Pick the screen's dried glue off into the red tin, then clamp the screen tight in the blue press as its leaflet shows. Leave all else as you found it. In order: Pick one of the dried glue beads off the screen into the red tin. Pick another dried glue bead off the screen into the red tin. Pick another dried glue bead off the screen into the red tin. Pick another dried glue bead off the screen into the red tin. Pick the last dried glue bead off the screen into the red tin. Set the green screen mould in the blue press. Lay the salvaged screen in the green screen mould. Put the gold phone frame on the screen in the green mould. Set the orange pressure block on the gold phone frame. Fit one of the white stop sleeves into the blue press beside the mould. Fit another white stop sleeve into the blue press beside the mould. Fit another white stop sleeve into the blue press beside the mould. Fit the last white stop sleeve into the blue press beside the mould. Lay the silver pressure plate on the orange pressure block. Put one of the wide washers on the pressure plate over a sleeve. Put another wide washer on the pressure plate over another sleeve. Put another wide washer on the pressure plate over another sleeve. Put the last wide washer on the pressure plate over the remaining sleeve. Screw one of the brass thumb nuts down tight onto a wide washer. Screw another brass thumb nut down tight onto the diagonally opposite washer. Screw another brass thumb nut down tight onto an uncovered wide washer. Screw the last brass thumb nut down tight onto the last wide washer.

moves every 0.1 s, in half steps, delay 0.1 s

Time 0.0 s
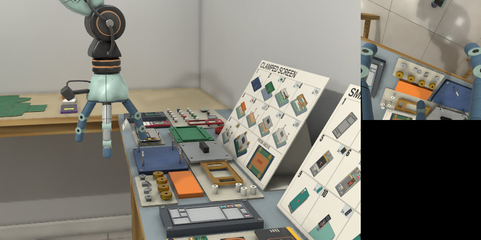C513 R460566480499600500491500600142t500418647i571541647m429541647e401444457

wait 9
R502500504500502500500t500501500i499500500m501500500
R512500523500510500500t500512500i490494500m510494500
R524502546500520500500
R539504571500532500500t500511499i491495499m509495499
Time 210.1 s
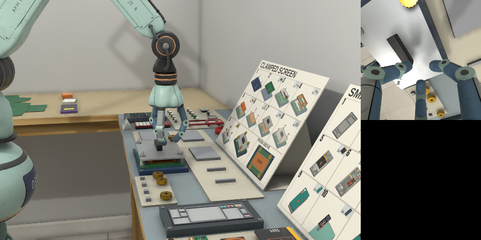C513 R489582536499600500575501434032t500476647i521512647m479512646e428457533

R494504447500402500500
R492504447500402500500
R492504447500400500500
R494504449498402500500
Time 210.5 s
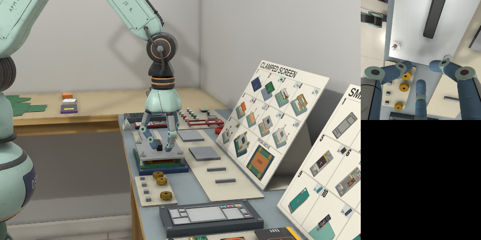C513 R487582525499600501600501501032t500476647i521512647m479512646e428456529

R494504449498402500500
R494504451500406500500
R495514463500428500500
R498522478498456500500
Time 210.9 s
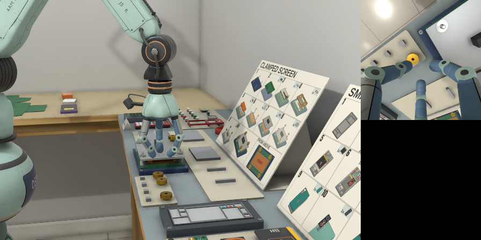C513 R486583514499600501575500567032t500476647i521512647m479512646e428457525

R499516490498480500500
R498506496500494500500
hold
R500500500
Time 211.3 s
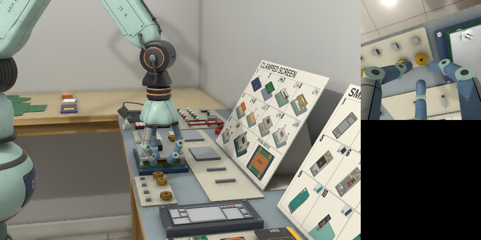C513 R485586511499600500559500580032t500476647i521512647m479512646e430458523

R500504502
R496522504
R492542503
R494546502
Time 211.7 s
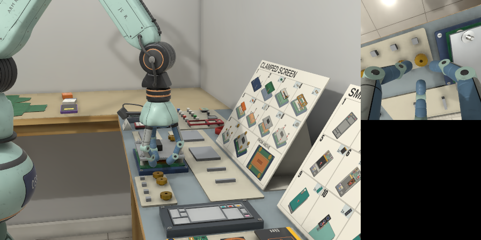C513 R485588511499600500559500580032t500476647i521512647m479512646e431459523

R498538500
R500522500
hold
hold
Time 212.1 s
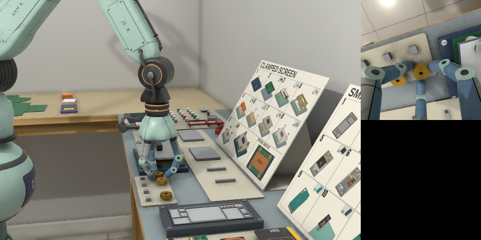C513 R484596511499600501560500580032t500476647i521512647m479512646e436462522

Rt500505500i496498500m504498500
hold
Rt500505500i496498500m504498500
Rt500506500i495498500m504498500
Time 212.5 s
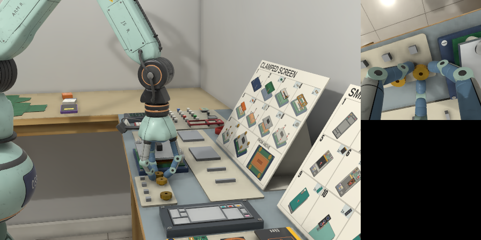C513 R484596511499600500560500580025t500480647i518510647m482511646e436462523

Rt500501500i495498500m504497500
Rt500503499i497498499m503498499
Rt500507496i491494495m509494495
Rt500513493i486491491m515492491
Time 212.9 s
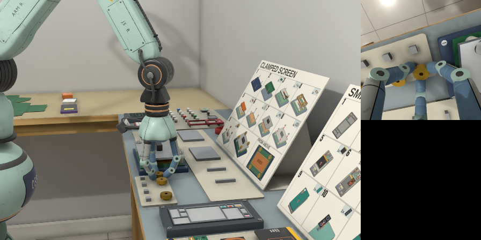C513 R484596511499600500560500580022t500481647i517510647m483510647e436462523

Rt500514493i484491490m516491490
Rt500513494m516491491
hold
Ri485492492
